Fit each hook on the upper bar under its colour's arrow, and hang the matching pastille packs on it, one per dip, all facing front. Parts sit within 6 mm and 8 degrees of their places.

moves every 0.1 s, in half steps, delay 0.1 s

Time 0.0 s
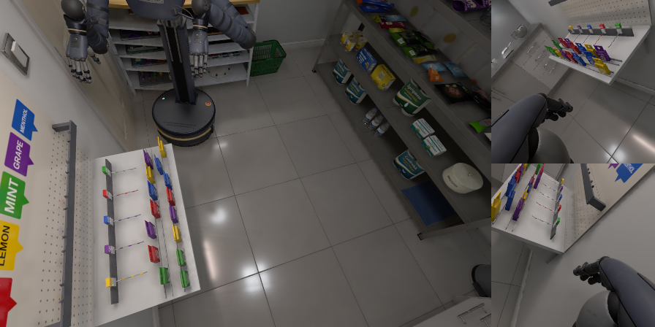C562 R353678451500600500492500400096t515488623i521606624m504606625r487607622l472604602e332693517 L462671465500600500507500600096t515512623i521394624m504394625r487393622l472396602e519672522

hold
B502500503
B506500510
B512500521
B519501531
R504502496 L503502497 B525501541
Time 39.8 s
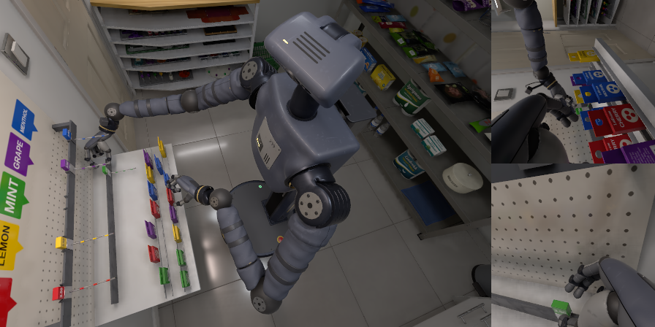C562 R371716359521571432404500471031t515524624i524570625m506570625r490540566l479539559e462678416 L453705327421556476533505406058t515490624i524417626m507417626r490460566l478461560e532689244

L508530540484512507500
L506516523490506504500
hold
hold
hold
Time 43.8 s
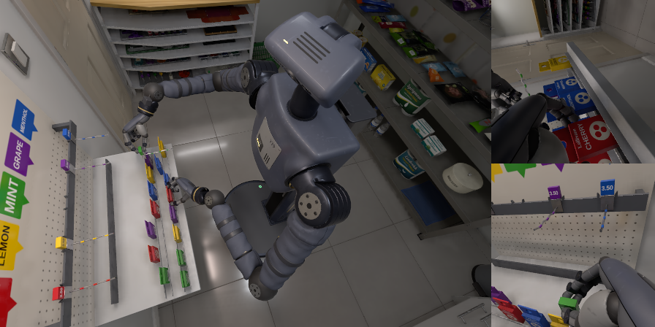C562 R416690363521571433405500470007t515534624i523556625m506556625r490542556l478542551e488680451 L445721329419553475529500404052t515486625i524420626m506419625r490460566l478461560e532692249

R502444456499502499500 L497502497t500496500i500505500m500505500
R500428443 L497504497t500501500i500501500m500501500
R497422435 L497504497t500495499i499502499m500502499r500500499l501500499
R490424431 L497500497t501488499i499505499m500504499r500500497l501500497
R482428428499502501500 L499484499t501484498i499507499m500506499
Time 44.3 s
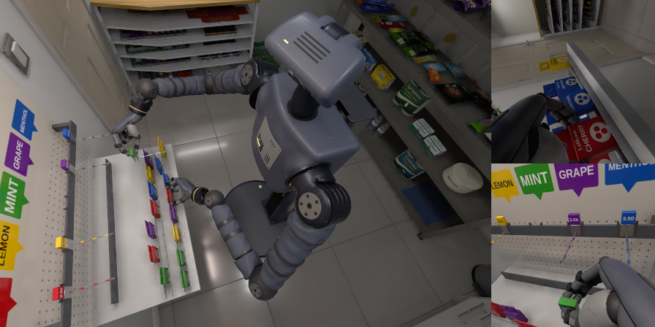C562 R415670346521570432404500471007t515534624i523556625m506556625r490542556l478542551e475678441 L445721328419553475529500404048t515484624i524421625m506421625r490460564l479461558e532692249

R475432426 L506464503499496499500t501486498r500500497l501500497
R468438425 L524442510493486499500t501486498i499509499m500508498r500500497l501499497e483502514
R461444424 L544428516489478497500
R455452424 L552422516486474494500r500500497l500500498
R448458422 L551420506484472493500i500508499m500507499l500500498
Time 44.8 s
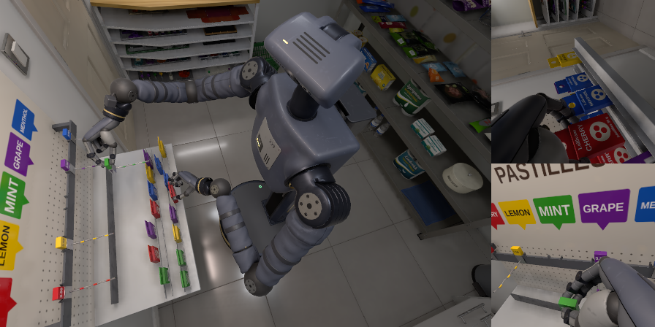C562 R406656328521570432404500471007t515534624i523556625m506556625r489542556l478542551e458671420 L452706330424552461541493409047t515484624i523422625m506422625r490460561l479460554e528694255

R444468421500502500500 L534414480487478487500r500499497l500500498
R439476422 L516412453492484480500
R437484422 L496416431497492477500r500499498l500499499
R439492428 L485422419500498477500
R451498445 L476430411501502479500
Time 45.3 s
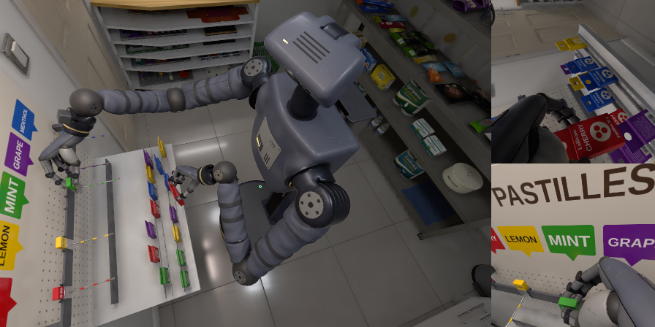C562 R389650305521570432404501471007t515534624i523556625m506556625r490542556l478542551e448660398 L455683314440562450548479415047t515484624i524422625m506422625r490459557l478460552e517689257

R463500463 L473438408503504480500r500499499l500499499
R480502483 L472450404506506489500
R494500497499502501500 L471464397507508496500
R501500501 L471478391507510501500r499499499
L471488391508510509500
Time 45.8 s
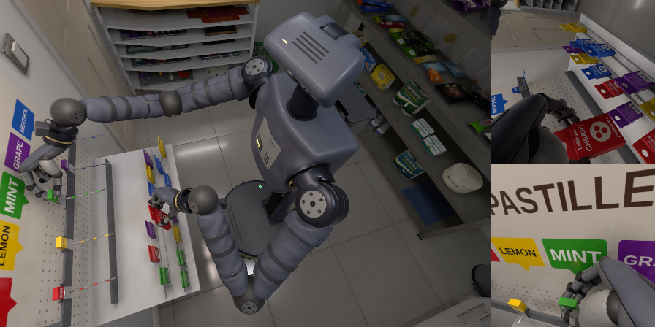C562 R385650302520570431404500472007t515534624i523556625m506556625r490542556l478542551e447657393 L448673291441569457541480411047t515484624i524422625m506422625r490458556l478459551e523678238

L471500391511512514500
L471508394511512517500
L472514395511512520500e589488462
L475516404510512521500e578490473
L479516419508510520500e559492483
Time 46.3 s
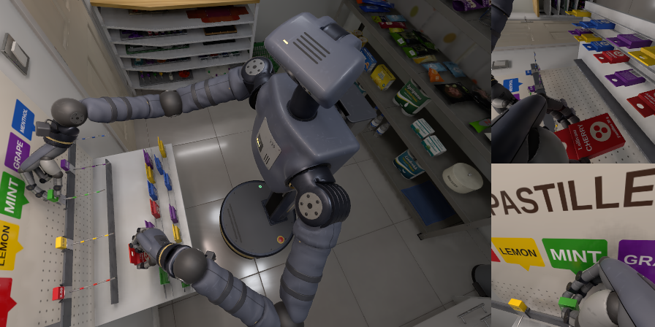C562 R385650302520570431404500472007t515534624i523556625m506556625r489542556l478542551e447658393 L440675263427562471533495406047t515484624i524422625m506422625r489457556l478459551e547674225

L485512442506508514500
L492508469503504508500
hold
hold
L500498503
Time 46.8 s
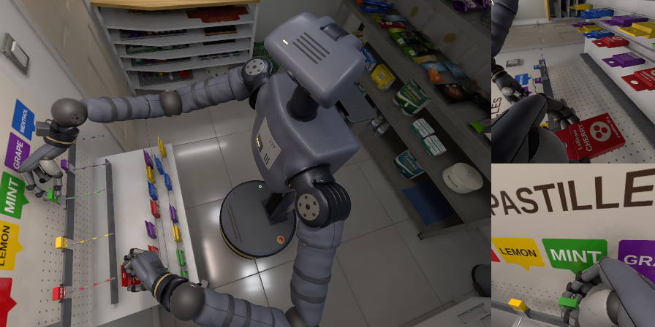C562 R385650302520570431404500472007t515534624i523556625m506556625r489542556l478542551e447658393 L438677255422558476530500405047t515484624i524422625m506422625r489457556l478459551e552673224

R500502500 L497500500
R500510500 L484502496
R500522500500500497500 L472502491
R499528501 L458500489501502501500
R499532501 L449500486
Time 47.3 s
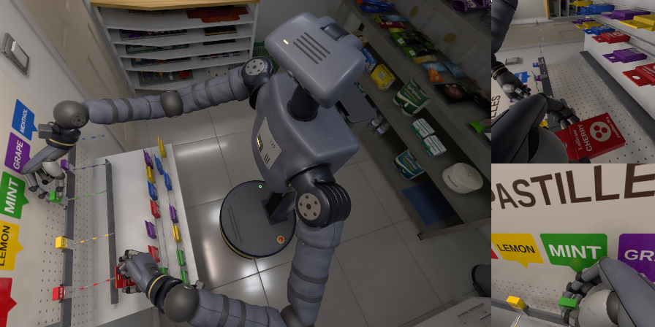C562 R385654302521570431404501472007t515534624i523556625m506556625r490542556l478542551e448659393 L432677253422557476529501404047t515484624i524422625m506422625r489457556l478459551e547674225

R500530500 L443498483500500500500
R500526500 L443498483
R500520500 L445498482
R501518501 L448500484
L462504487t500485497
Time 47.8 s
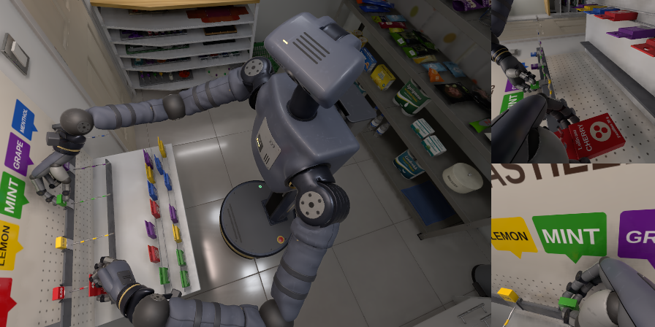C562 R385661302521570431404501472007t515534624i523556625m506556625r489542556l478542551e450663394 L417677249422558476529501404047t515484624i524422625m506422625r489457556l478459551e533673229

L479510493
L492508497
hold
hold
hold
R500502500t501507498i500497499m500497499 L500500500t500493499i499504499m500504499
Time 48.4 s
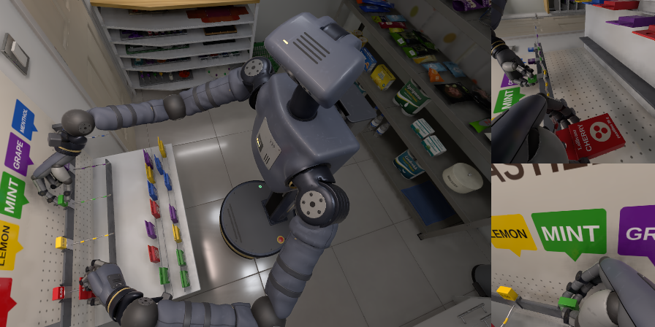C562 R385661302521570431404501472007t515534624i523556625m506556625r490542556l478542551e450663394 L414678248422557476529501404047t515484624i524422625m506422625r489457556l478459551e531674230

Rt499500500i500499500m500499500 L500502500t501500500i500501500m500501500
R500504500t500498500i500502500m500502500 Lt500501500i500498500m500498500
Rt500497500i499503500m500503500 L500502500t500502500i500497500m500497500
Rt500497500i500504500m500504500 Lt500503500i500496500m500496500
Rt500493500i500510500m500509500r500499502l500499501 L503500500t500503500i500496500m500496500
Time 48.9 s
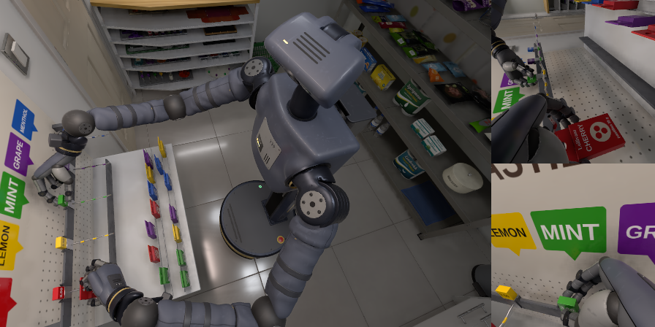C562 R385662302521570431404501472014t515531624i523559626m506560625r490542556l478542551e450663394 L414679248422557476529501404053t515487624i524419625m506419625r489457556l478459551e531674230

R501496504t500485500i500516500m500516500r501497503l501498504 L507498501t500503500i500498500m500498500r500502502l500501502
R503490511t500478500i500519500m500522500r500499506l500499503 L513496504r501503504l501502505
R503480523t500484500i500518500m500518500r500499504l501498505 L525494509r500501506l500501504
R501470535500498503500m500512500l500500503 L542490514r500500504
R504464550500490508500m500508500r500500502l500500503 L562484523503502503500r500500502l500500502
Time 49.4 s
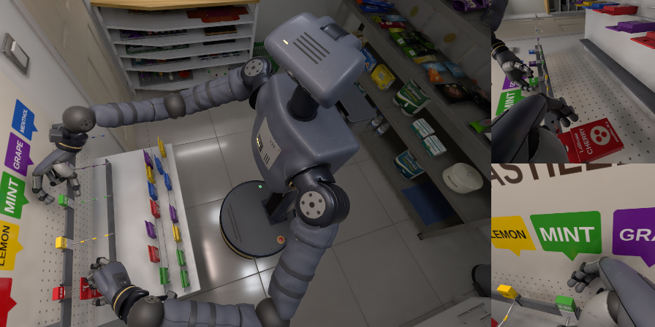C562 R385658306521570431404500472060t514509624i523584626m506584626r490540562l478540556e450663397 L420677249422557476529501404058t515490624i524417625m506417625r490459562l478460555e536674228

R513468558503482514500m500505499r500500502l500500502 L575484530503506506500r500500502
R521476558504478521500m500500499r500500502 L583496533504508507500r500500502l501500502
R524484555506474525500m500498500r500500502 L586514533504506507500r500500502
R523490551506472525500r500500502l501500501 L585536528503504506500r500500502l501500502e596506497
R523494548506472525500r500500502 L582552526503504506500r500500502e599504503
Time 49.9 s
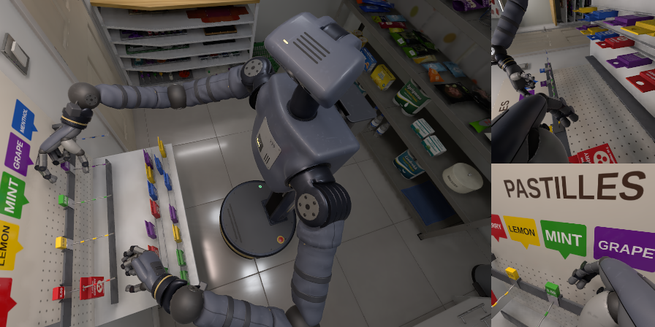C562 R391652323519577439415482450062t514508624i523585626m506586625r490540565l479540559e450663410 L443680258417553482524506403058t515490624i524417625m506417625r490460565l479460558e558675225

R524500547507472527500l501499501 L579564523e598498507
R527506547507472527500 L576568523500500503500
R531512548506474528500 L573570528499498501500
R535520550506476528500 L572570535497496500500
R540526548508476528500 L565568543494492497500e568528545
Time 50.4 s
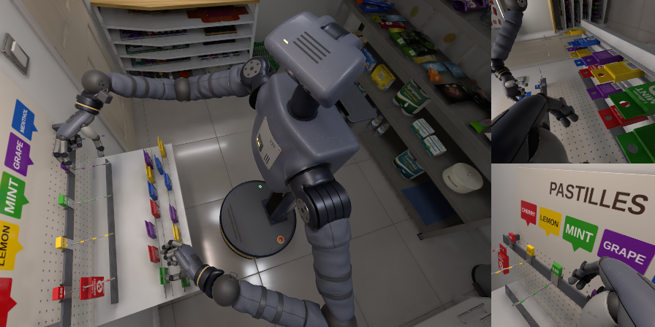C562 R399656336511585448436466431062t514508624i523585626m506586625r490540566l479539560e455667422 L463698266416551481526505403058t515490624i524417625m506417625r490460566l479460559e582674228

R542532548508476528500 L558562547493490496500e561548567
R544540550507476530500 L545548543494490494500
R548544551507478530500 L530532533496492496500
R552550550508478531500 L514518517497494497500
R554556548508478531500
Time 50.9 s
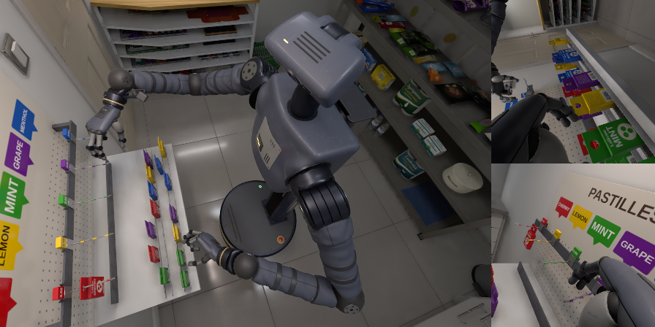C562 R411667349496589456463457417062t514508624i523585626m506586625r490540566l479539560e467673438 L472708274419552472533500405058t515490624i524417625m506417625r490460566l479460559e593684243

R554560545508480531500
R555562544508482531500
R556560537511482531500
R554558528511482531500
R551556517514482531500
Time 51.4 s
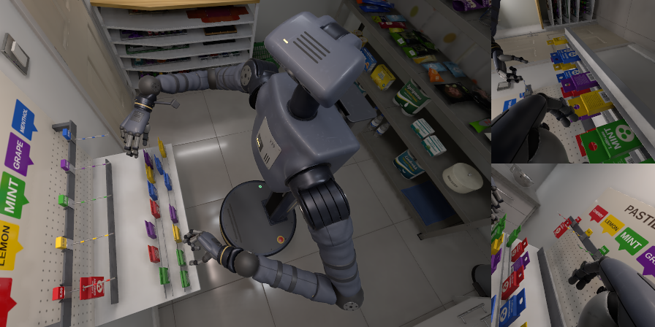C562 R423682359478589461488458410062t514508624i523585626m506585625r490540566l479539560e486676453 L472708274420553472533500405058t515490624i524417625m506417625r490460566l479460559e593684243

R549554510514482531500
R548550503515484530500
R547548496517486531500
R545546489517486531500
R544544482517486531500
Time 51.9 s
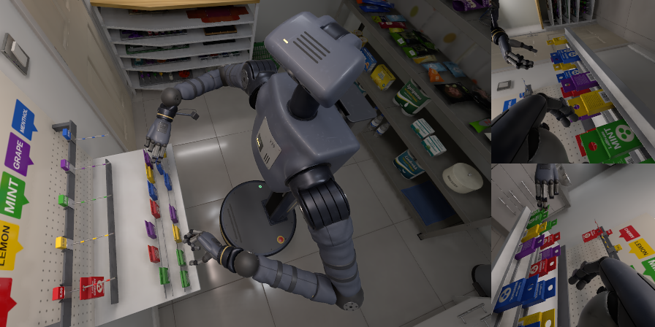C562 R436696359455584470514473405062t514508624i523585626m506585625r490540566l479539560e497677459 L472708274420553472533500405058t515490624i524417625m506417625r490460566l479460559e593684243

R541542476518486530500
R541542470518488530500
R538538468517488528500
R534532469516490527500
R527524470514492523500
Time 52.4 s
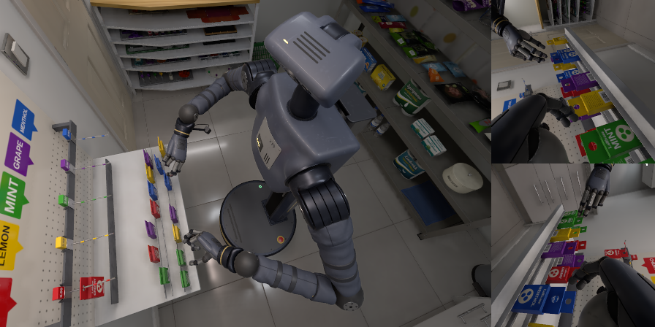C562 R445706351437574477528494404062t514508624i523585626m506585625r490540566l479539560e502684455 L472708274420553472533500405058t515490624i524417625m506417625r490460566l479460559e593684243

R521520476511494517500
R511510486507496510500
hold
hold
hold
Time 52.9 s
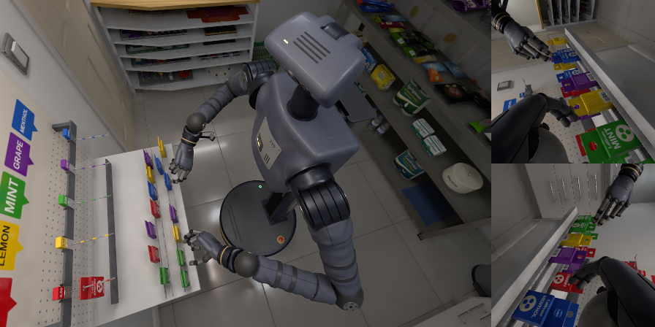C562 R447707349433571478531500405062t514508624i523585626m506585625r490540566l479539560e504687451 L472708274420553472533500405058t515490624i524417625m506417625r490460566l479460559e593684243

hold
R486518497500504500500 L487518496500502500500
R472536494500506500500 L475536491
R465546490 L467546490
R465546490499504499500 L467546490
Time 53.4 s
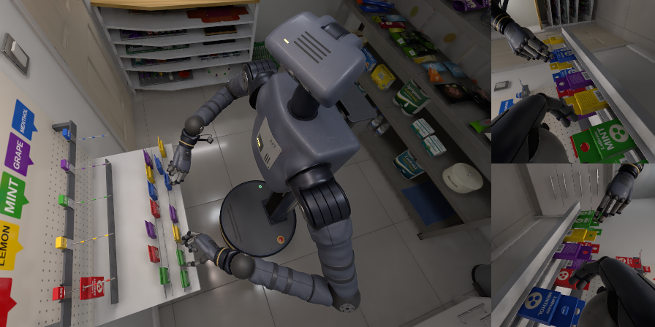C562 R441715348432571481528500404062t514508624i523585626m506585625r490540566l479539560e503689449 L467715272419553473532500405058t515490624i524417625m506417625r490460566l479460559e589685242

R472540491 L475540491500502500500
R480530494 L483530494
R492516497 L492516497
R497504500e504504496
hold
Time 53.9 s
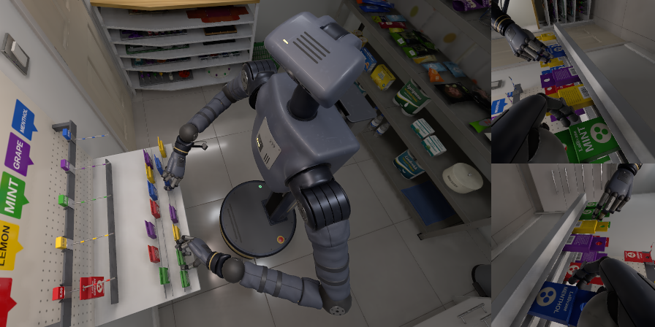C562 R438720347432571481527499404062t514508624i523585626m506585625r490540566l479539560e502691446 L463721271419553474531500405058t515490624i524417625m506417625r490460566l479460559e584686240

hold
R500500500t501505500i500497500m500496500 L500500500t500495500i500505500m500504500
R499502499i500496500m500495500 L499502499t500494500m500505500
Rt500505500i500496500m500495500 Li500505500m500505500
R499502499t500504500i500495500m500495500 L497500500t500500501i500505500m500505500
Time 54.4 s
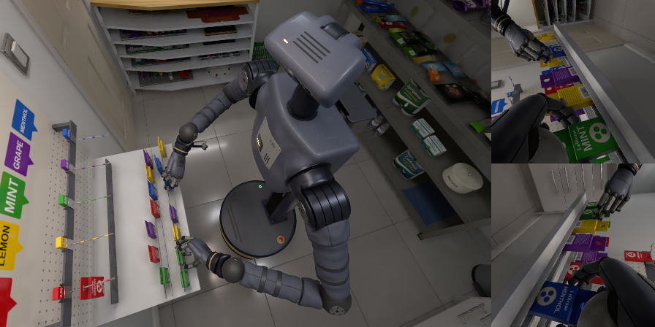C562 R438721346432571481527499404054t515513624i523582626m506581625r490540566l479539560e503691445 L463721271419553474531500405050t515486624i524421625m506421625r490460566l479460559e584686240

R497502500t500504500i500495500m500495500 L497500500i499500500m500501500
R497498500t500504500i500495500m501500500 L497498500t501494499i499501500m500501499r500500499
R497480500t500502500i500499500m500499500 L499478499t501487498i499502500m500502499r500500497l500500498e501506507
R496454501t500507499i500498499m500497499r500501498l500501498 L496450501t501487498i500505500m500504499e500506506
R484428501t501511498i500496499m500494498r500500497l500500497 L490422507i500506499m500505499r500500497l501500497
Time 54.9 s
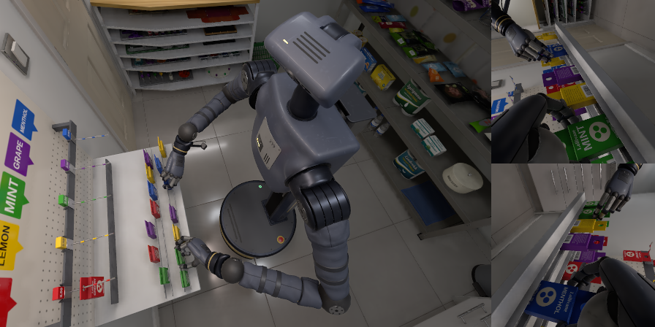C562 R437716346432571481527499404049t515515624i524579626m506579626r490540566l479539559e501691446 L462716271419553474531500405048t515484624i523421625m506421625r490460564l479460557e584687241

R470410504500498500500t501511499r500500497l501500497 L479406516500500497500t500489499i500508499m500507499r500500497
R458406508t500511499i499493500m500493499r500500497l501500497 L460410528501502496500l501499498
R449410517r500500497e441468503 L442420541501504496500r500500497l500500498
R439420530500498500500r500500497l500500498e448462507 L431434555501502496500
R432428539t500512499i500495499r500500497l500500498 L429444565503502497500i499506499m500505499r500499497l500500498
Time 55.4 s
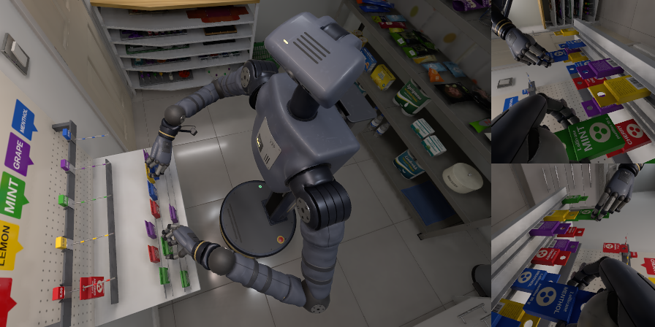C562 R425693350433571480528500404048t515515624i523578626m507578625r490540561l479539555e486683447 L451695280421556475530500404047t515485624i524423625m506423625r490460560l479460554e563693243

R429438548500498500500 L429454571e381526551
R426444554r500501497l500501498 L429458573501500499500e383520555
R426452556500498500500 L428460575r500499498l500499498e385508558
R429458554 L429460573e392496556
R442468544t501512498r500501499l500501499 L432462573500502500500e401490559
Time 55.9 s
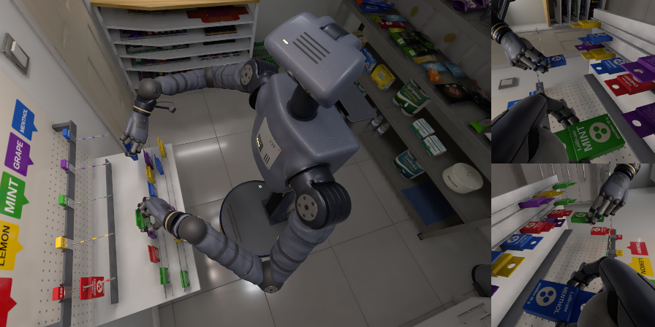C562 R406679364433571479530499405048t515515625i524578625m507578625r490541557l479540552e477672450 L431683299421557476529500404047t515485624i524423625m507423625r490458556l478459551e533697257

R460480531 L438462571r499499499l500499499e408476544
R482490516500500503500 L450468558e425466515
R496496504r499501499l500501499 L465478538500500500500e448466496
L483490517e475480494
L496496504
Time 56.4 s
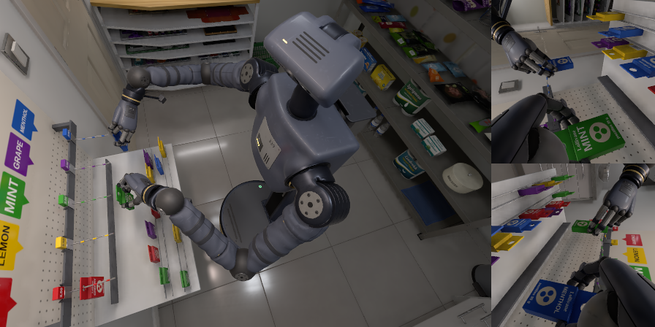C562 R401676368432571479530500405048t516516624i524578625m507578625r490542556l478542551e476670451 L419676312422558476529500404047t515485624i524423625m507423625r490458556l478458551e515690262

hold
hold
L493502496501500501500
L483504494
L477504491503500500500
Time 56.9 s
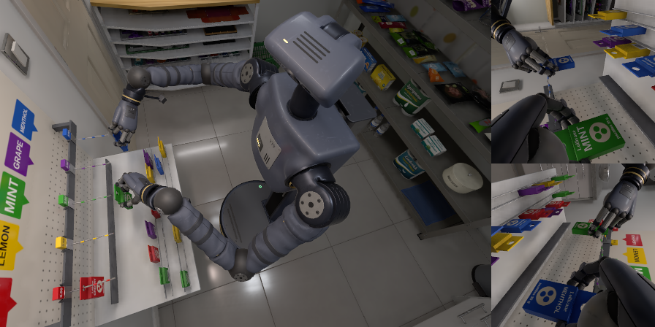C562 R401676368432571479530500405048t516516624i524578625m507578625r490542556l478542551e476670451 L417677311421557477529501404047t515485624i524423625m507423625r490458556l478458551e515690262

R500500500 L475500491
L465500487
L453498487e472474489
L446498483e468464479
L445498482e469466486
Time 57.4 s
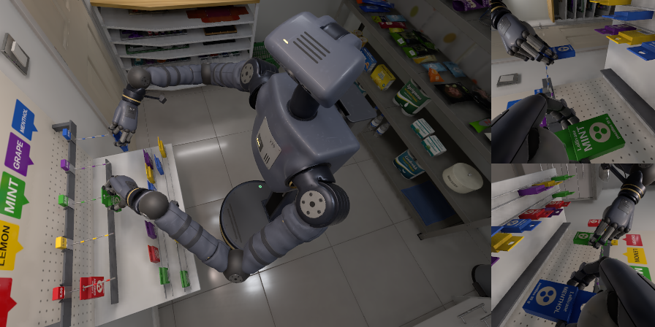C562 R401676368432571479530500405048t516516624i524578625m507578625r490542556l478542551e476670451 L405677308422558477529501404047t515485624i524423625m507423625r490458556l478458551e509684260

L448498482e472470497
L452498486e473470493
L465504490e482474487
L480512491e492484489
L493508496e499494493
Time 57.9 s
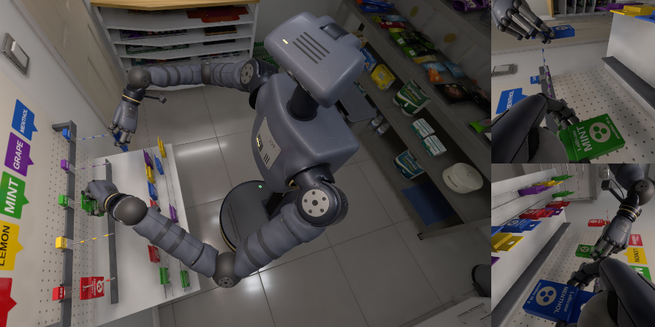C562 R401676368432571479530500405048t516516624i524578625m507578625r490542556l478542551e476670451 L396678305422558477529502404047t515485624i524423625m507423625r490458556l478458551e504678258

hold
hold
hold
R496506499499500501500 L500502500t500491499i500504500m500504500
R490510496499500504500 Lt500497500i500501500m500501500
R486508494499500504500 L500502500t500501500i500499500m500499500
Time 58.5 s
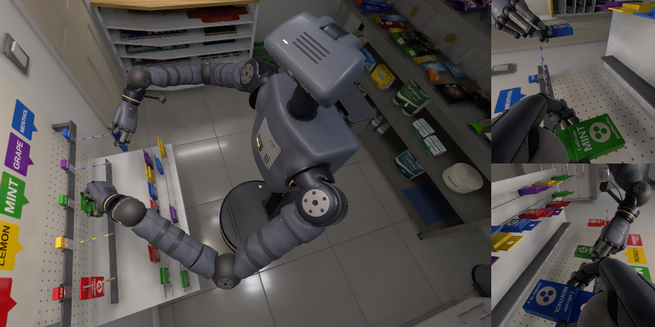C562 R400677367432570478530499405048t516516624i524578625m507578625r490542556l478542551e476671450 L396679305421557477529502404048t515485624i524422625m507422626r490458556l478458551e504677257

R480504494499500504500 L500502500t500502500i500498500m500498500
R476500493 L503502500t500503500i500497500m500497500
R470498490 Lt500504500i500496500m500496500
R462496487 L506498500t500505500i500495500m500495500r500500503l501502504
R453498484 L511496503t500503500i500496500r500501503l500501503
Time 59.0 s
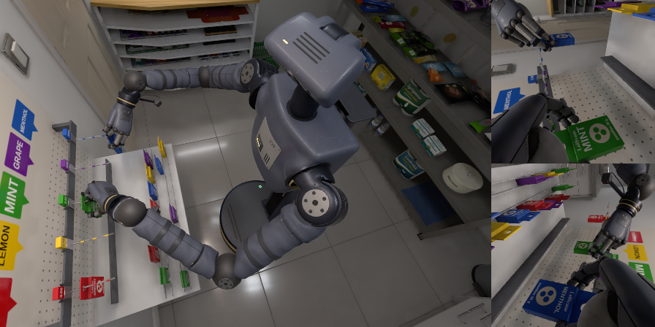C562 R393678366430568478530499405048t516516624i524578625m507578625r490542556l478542551e472672445 L396679305421557477529502404056t515490624i524418625m507418626r490458556l478458551e504678257

R449498486 L524494507r500502507l501502506
R449498486 L541490513r500500504l500501503
R451496484 L562484523r500500503l500500503
R456498484 L578482533499500501500r500500502l500500502
R467504490 L586492536r500500502
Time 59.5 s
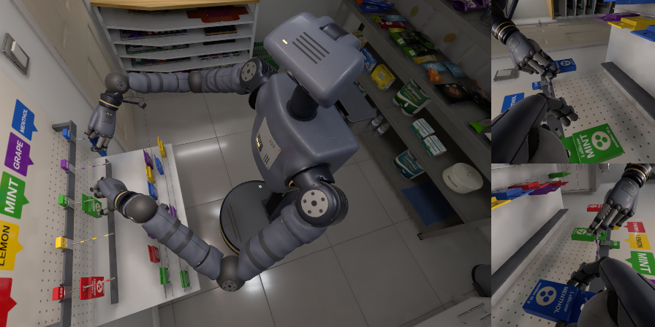C562 R379677361431568478530499405048t516516624i524578625m507578625r490542556l478542551e463670435 L409676310421557477529501404062t515492624i524415625m507415626r490459563l478460557e509682256

R482508496 L589506533499498501500r500500502
R493508499 L590528526r500500502l501500501
R500502500 L590546514499500501500e574546497
L586558504497500503500r500501501l501500501
L581564502
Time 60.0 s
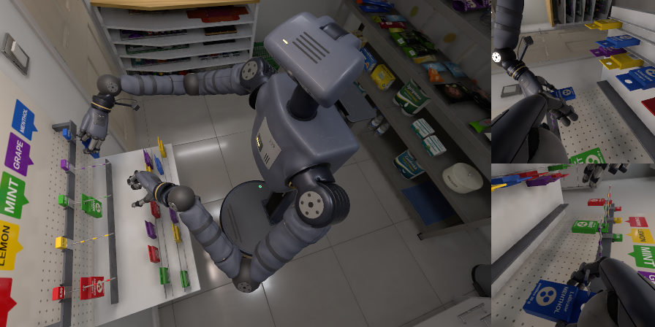C562 R376679360430568478530499405048t516516624i524578625m507578625r490542556l478542551e462670433 L433684315420555476530501404062t515492624i524415625m507415626r490459566l479461559e526693254

L578568502499500501500
L576572497499500501500
L572572496499500501500
L569568496499500501500
L554554497
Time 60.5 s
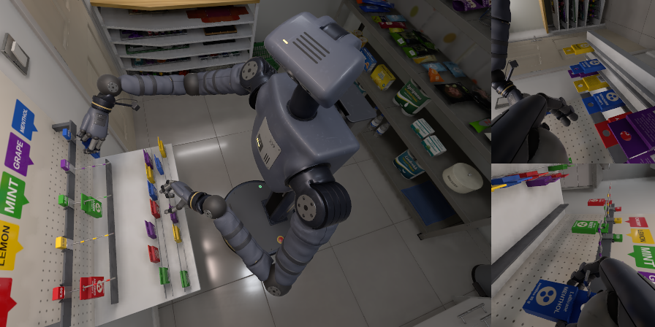C562 R376679360430568478530499405048t516516624i524578625m507578625r490542556l478542551e462670433 L453702315419553475529500404062t515492624i524415625m507415626r490460566l479461559e552698251

L537538497
L518520499
hold
hold
hold
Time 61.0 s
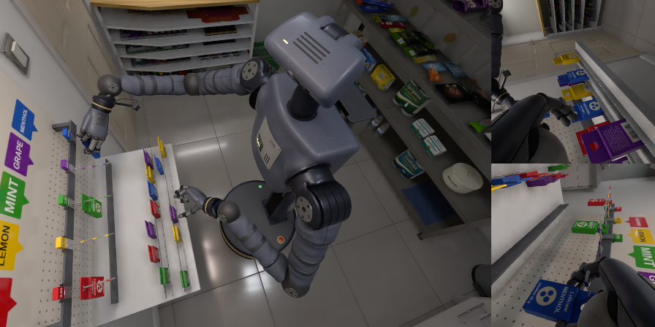C562 R376679360430568478530499405048t516516624i524578625m507578625r490542556l478542551e462670433 L458708314419553475529500404062t515492624i524415625m507415626r490460566l479461559e559698251

L493518496500502500500
L489540491500504500500
L483560489500504500500
L477568489
L477564491500502500500
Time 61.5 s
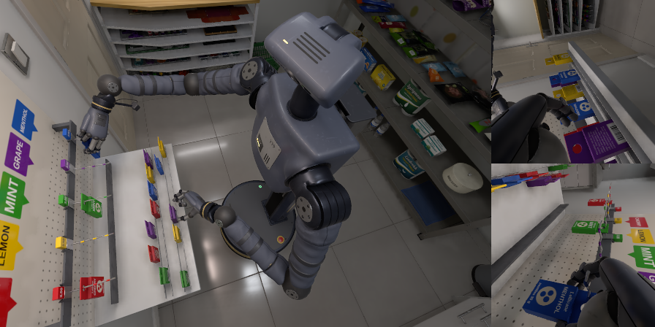C562 R376679360430568478530499405048t516516624i524578625m507578625r490542556l478542551e462670433 L453721312419553477527500404062t515492624i524415625m507415626r490460566l479461559e559698250

L480554494
L484542496
L489530497
L494516497
hold
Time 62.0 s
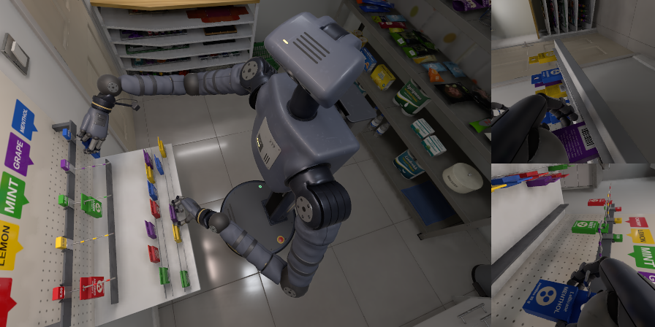C562 R376679360430568478530499405048t516516624i524578625m507578625r490542556l478542551e462670433 L450729311418553477527500404062t515492624i524415625m507415626r490460566l479461559e558698251

hold
hold
Rt500506499i500497500m500497499 Lt500495500i500505500m500505500
R500502500t501500500i500499500m500499500 L497500500
Rt500499500i500502500m500502500 Lt500495500i500505500m500505500
R500504500t500498500i500503500m500503500 L497502500t500496500i500505500m500505500
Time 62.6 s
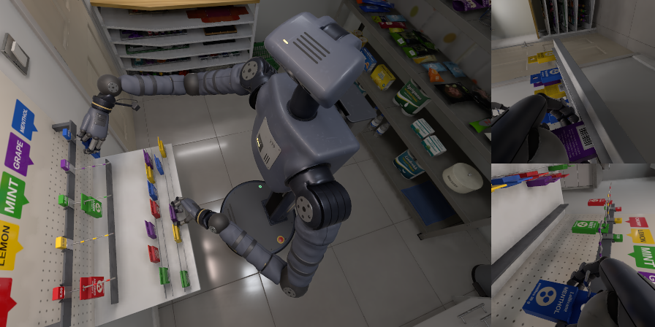C562 R376679360430568478530499405050t516514624i524579625m507579625r490542556l478542551e462670433 L450729311418553477527500404052t515487624i524420625m507420626r490460566l479461559e558698251

Rt500497500i500504500m500504500 Lt500496500i500505500m500506500
R503500500t500492500i500507500m500507500r500499502l500499501 Lt500501500i500501500m500502500
R507498501t500489500i500511500m500511500r500498506l501497503 Lt501496500i500501500m500501499
R511496503r500500505l500499504 Lt501491499i499503500m499503499r500500498l500500498
R524494507r500500503l500500504 L501500499t501487498i499505499m499505498r500500497
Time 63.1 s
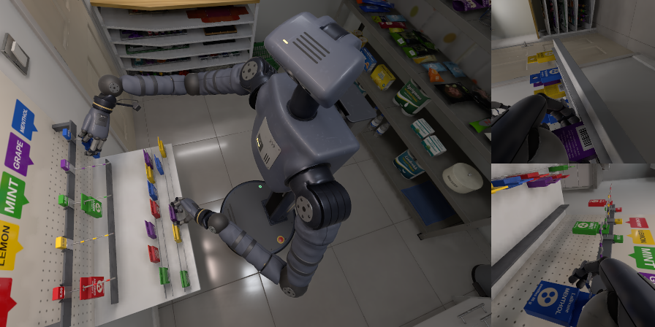C562 R378679361430568478530499405073t515503624i524591625m507591625r490541561l478540554e463671434 L450729311418553477527500404049t515486624i524422626m507422625r490460565l479461559e558698251

R542490511500498500500r500500502l501499504 L500496500r500500497l501500497
R565488511500490503500r500500502l501499504 L503476503499500501500t501488499i500507499m500507499r500500497
R583490507503480506500r500500502l501499503 L503452508496502499500r500500497l501499498
R586498499503472508500r500500502 L508430525486506494500r500500497l500500498
R578502490503466511500r500500502l500500501 L513416544477510491500r500500497l500500498e442498507
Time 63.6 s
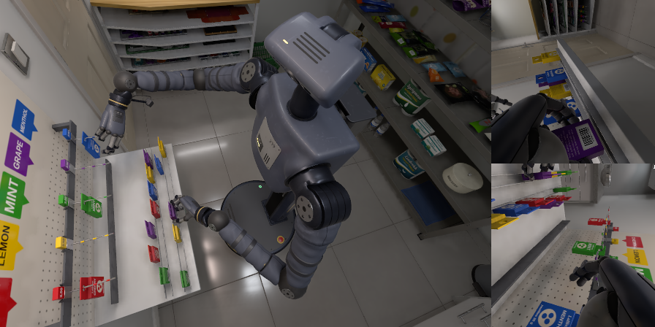C562 R395677362431566470542502409076t515502624i524592625m507592625r490541564l479539559e471672444 L451720313419553476525495403047t515485624i524423625m506423625r490460561l479460555e554697250

R569506487503464511500r500500502 L515410555472514489500e421502522
R562506486504464510500 L515412558469516486500t500488498r500499497l500499498
R558508485504464510500 L515418552469520486500
R554506486503464511500 L513424541473524487500
R550508487503464511500 L507434524477528489500r500499499l500499498
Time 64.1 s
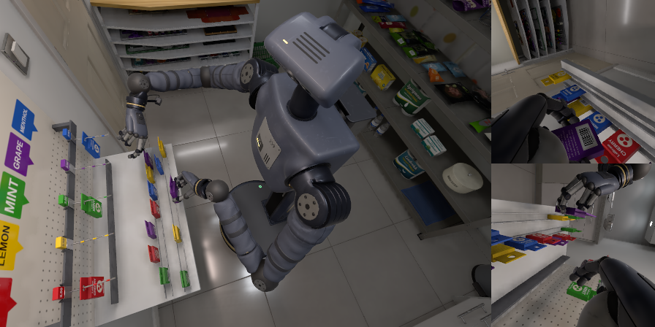C562 R414678358438559448570512430076t515502624i524592625m507592625r490541566l478539559e476672449 L455696328420556477504466406047t515485624i524423625m506423626r490459557l478459552e529695256

R544506487503464511500 L500446508483532489500
R538506487506466511500 L494456494490534487500
R534506489504466513500 L490466484493536487500r500499499
R527504490504466513500 L487476476497538489500e482462465
R524504493504466513500 L485482470499538490500
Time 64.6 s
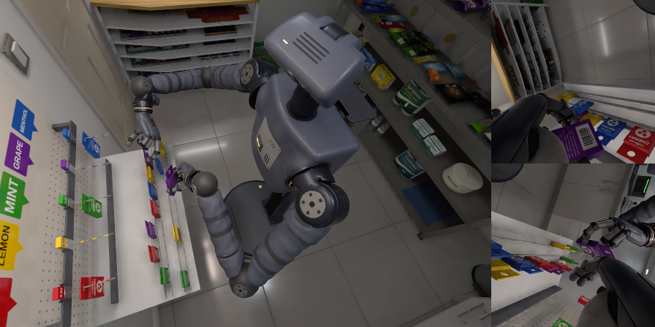C562 R423680354449555434585523453076t515502624i524592625m507592625r490541566l478539559e476673448 L453687326422562495473459413047t515485624i524423625m506423626r490458556l478458551e516684250

R523504492504466513500 L486486469501538493500
R521506487504464513500 L486492469503538494500
R525504480506464514500 L487498470501538496500
R531504472506466514500 L487500473500538500500
R537504466504466513500 L490506476500538503500
